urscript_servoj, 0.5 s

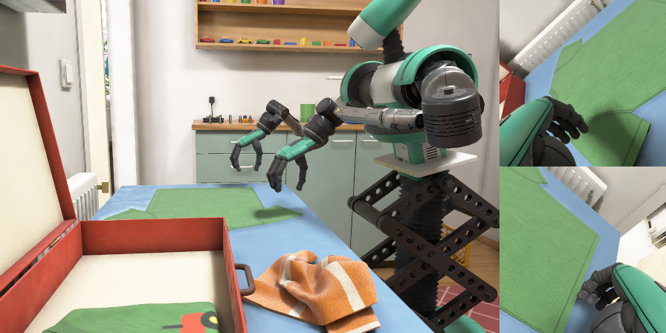R joints 43 45 -36 125 28 -88 48, 527 -165 79, 0 0 -100, 100 0 0, 45, tips 15 17 124, 21 77 125, 4 77 125, -12 77 122, -28 79 109. L joints 73 64 -74 139 36 -81 75, 457 155 82, 0 0 -100, -100 -1 0, 45, tips 15 -17 124, 21 -77 125, 4 -77 125, -12 -78 122, -27 -80 109. Torso joints 160. Base. Camera 686 1139 304, -12 -98 -17, -99 13 1
servoj([0.7516, 0.7813, -0.6318, 2.1768, 0.4974, -1.5411, 0.8421]) # right
rq_move(136) # right
set_thumb([0.015, 0.017, 0.124]) # right
set_index([0.021, 0.077, 0.125]) # right
set_middle([0.004, 0.077, 0.125]) # right
set_ring([-0.012, 0.077, 0.122]) # right
set_little([-0.028, 0.079, 0.109]) # right
servoj([1.2803, 1.1255, -1.2947, 2.4280, 0.6308, -1.4186, 1.3137]) # left
rq_move(136) # left
set_thumb([0.015, -0.017, 0.124]) # left
set_index([0.021, -0.077, 0.125]) # left
set_middle([0.004, -0.077, 0.125]) # left
set_ring([-0.012, -0.078, 0.122]) # left
set_little([-0.027, -0.080, 0.109]) # left
set_torso([0.160])
set_base([0.000, 0.000, 0.0000])

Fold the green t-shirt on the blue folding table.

servoj([0.7242, 0.7752, -0.6520, 2.1491, 0.4617, -1.4948, 0.8446]) # right
rq_move(167) # right
set_thumb([0.015, 0.025, 0.124]) # right
set_index([0.021, 0.071, 0.125]) # right
set_middle([0.004, 0.072, 0.125]) # right
set_ring([-0.012, 0.072, 0.122]) # right
set_little([-0.028, 0.074, 0.109]) # right
servoj([1.2358, 1.1254, -1.3248, 2.4333, 0.5614, -1.4010, 1.3406]) # left
rq_move(163) # left
set_thumb([0.015, -0.023, 0.124]) # left
set_index([0.021, -0.072, 0.125]) # left
set_middle([0.004, -0.072, 0.125]) # left
set_ring([-0.012, -0.073, 0.122]) # left
set_little([-0.027, -0.074, 0.109]) # left
set_base([0.000, 0.000, -0.0001])
